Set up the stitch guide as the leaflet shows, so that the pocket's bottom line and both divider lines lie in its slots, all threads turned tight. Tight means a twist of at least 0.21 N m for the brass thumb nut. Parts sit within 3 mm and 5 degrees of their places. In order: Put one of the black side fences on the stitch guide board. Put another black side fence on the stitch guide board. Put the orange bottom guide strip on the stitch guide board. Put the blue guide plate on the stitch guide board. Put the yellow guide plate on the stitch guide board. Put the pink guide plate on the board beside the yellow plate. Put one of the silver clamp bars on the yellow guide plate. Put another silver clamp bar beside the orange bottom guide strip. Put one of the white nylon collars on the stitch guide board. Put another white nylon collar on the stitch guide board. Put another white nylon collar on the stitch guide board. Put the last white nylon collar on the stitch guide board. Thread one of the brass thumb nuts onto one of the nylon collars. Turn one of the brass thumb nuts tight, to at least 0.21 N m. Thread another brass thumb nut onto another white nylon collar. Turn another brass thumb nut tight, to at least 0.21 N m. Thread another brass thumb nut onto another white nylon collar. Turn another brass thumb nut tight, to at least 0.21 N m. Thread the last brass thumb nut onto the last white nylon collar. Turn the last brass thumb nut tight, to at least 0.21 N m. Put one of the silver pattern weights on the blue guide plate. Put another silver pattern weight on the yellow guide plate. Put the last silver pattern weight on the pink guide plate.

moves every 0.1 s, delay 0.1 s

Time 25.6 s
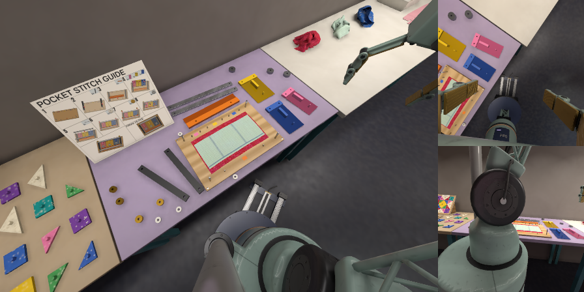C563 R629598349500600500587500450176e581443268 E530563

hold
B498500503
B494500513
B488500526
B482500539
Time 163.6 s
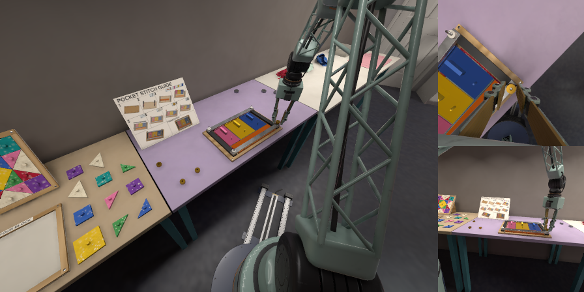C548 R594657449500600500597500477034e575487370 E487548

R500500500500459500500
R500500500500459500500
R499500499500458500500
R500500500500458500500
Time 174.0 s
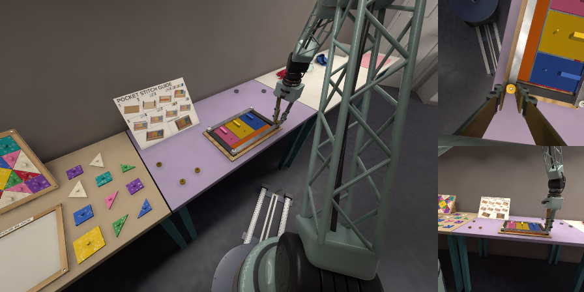C548 R594657449501600500431501572025e575487370 E487548

hold
R500500500500504501500
R500500500500518500490
R500500500500533500500
R500500500500541500500
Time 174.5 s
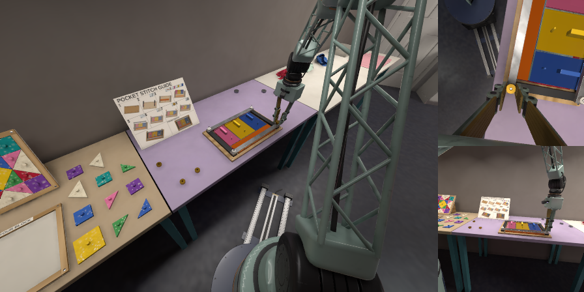C548 R594657449500600499439501579025e575487370 E487548

R500500500500543500500
R500500500500543500500
R500500500500542500500
R500500500500543500500
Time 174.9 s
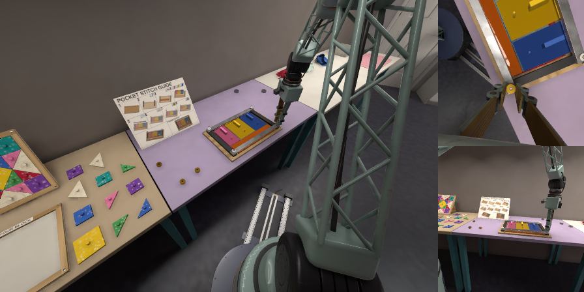C548 R594657449500600499495501600025e575487370 E487548

R500500500500543500500
R500500500500543500500
R500500500500543499500
R500499500500543500500
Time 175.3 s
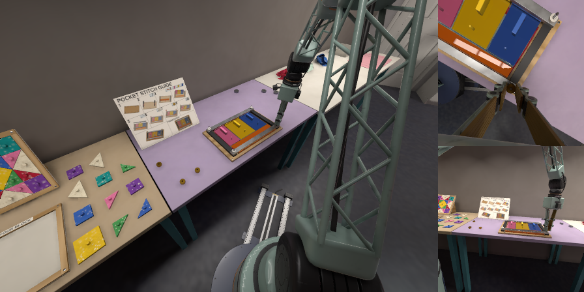C548 R594657449500600499555501584025e576487370 E487548

R500499500500543500500
R500499500500542499500
R500499500500542499500
R500499500500541499500
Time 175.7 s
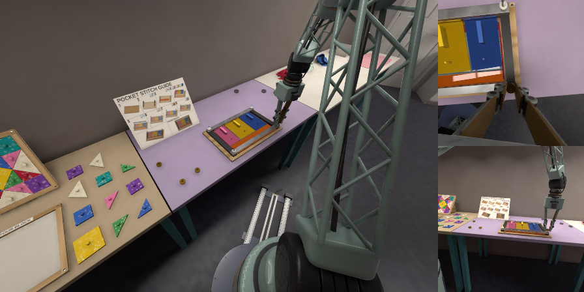C548 R594657449499600500594501535025e576487370 E487548

R500499500500541499500
R500499500500541499500
R499499500500541499500
R499499500500541499500
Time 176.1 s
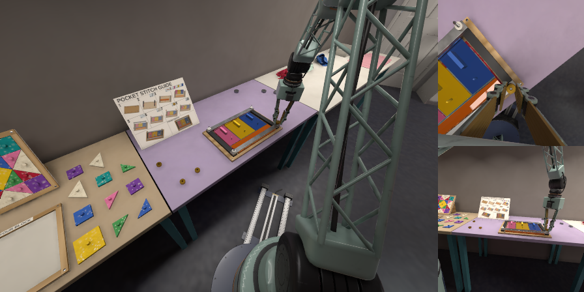C548 R594657449499600500597501476025e576487370 E487548

R499499500500541499500
R500499500500541500500
R500499500499541500500
R499499500499541500500
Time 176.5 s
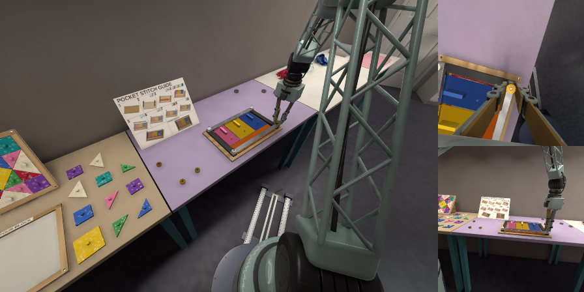C548 R594657449500600500566500425025e576487370 E487548

R499499500500541500500
R499499500500541500500
R499499500500542500500
R499499500500542500500
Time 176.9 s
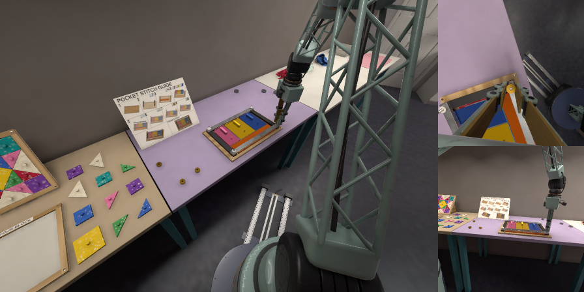C548 R594657449500600500512500401025e575487370 E487548

R499499500500541500500
R499499500500541500500
R499499500500541500500
R499499501500541500500
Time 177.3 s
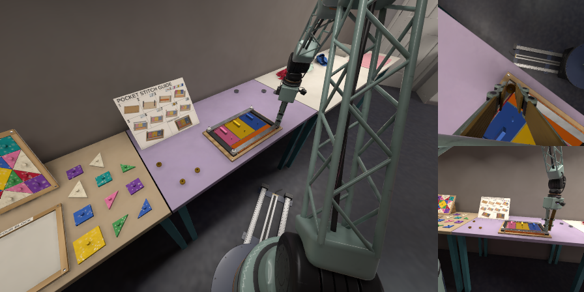C548 R594657449500600500453500412025e575487370 E487548

R499499501500541500500
R499499501500541500500
R500499500500541500500
R500499500500541500500
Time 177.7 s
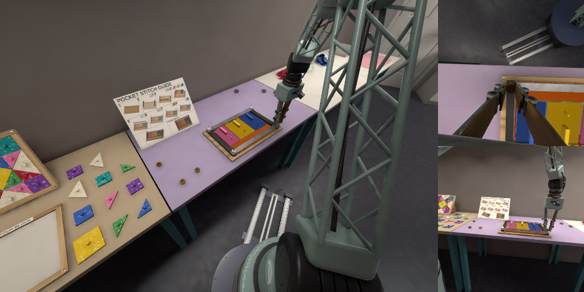C548 R594657449500600500412500453025e575487370 E487548

R499499501500538500500
R499499501500523500500
R499499501500508500500
hold
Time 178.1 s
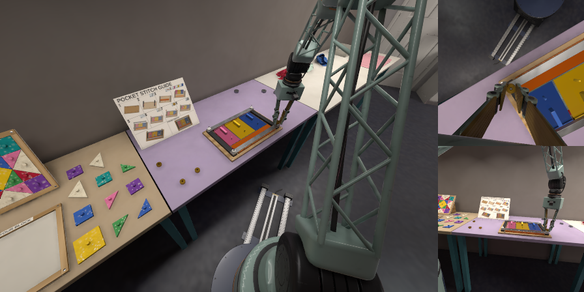C548 R594657449500600500400500502025e575487370 E487548

hold
R500499500500500500510
R500499501500500500509
hold
hold
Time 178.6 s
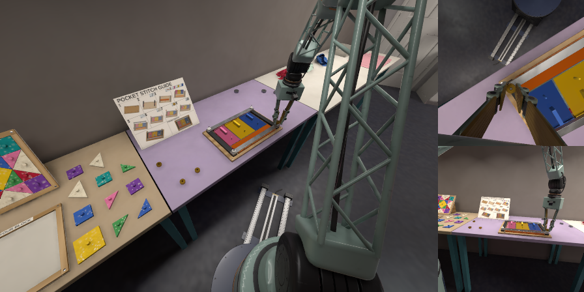C548 R594657449500600500400500503030e575487370 E487548

R500500499500498500500
R500501499500491500500
R500501500500482500500
R500501500500471500500
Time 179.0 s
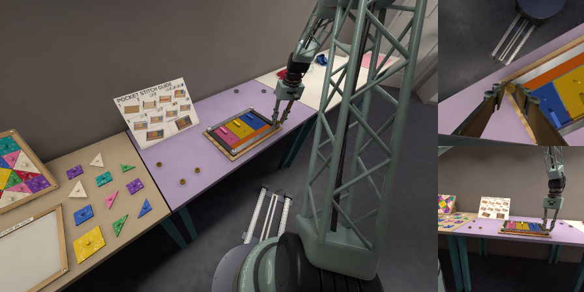C548 R594657449500600500400500494034e575487370 E487548

R500500500500462500500
R500500500500459500500
R500500500500458500500
R500500500500458500500
